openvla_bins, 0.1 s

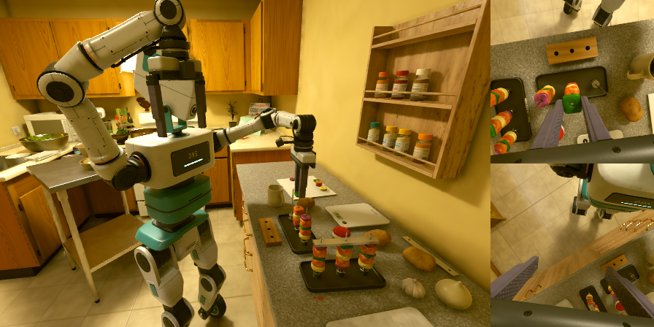R -163 -95 589, 2 94 33, 54 -29 79, 128. L 208 108 843, 2 94 34, -12 -33 94, 34. Base. Camera 1487, -2 -94 -33

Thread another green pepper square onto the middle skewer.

128 128 128 128 128 128 255 128 133 130 128 128 128 64 128 128 128
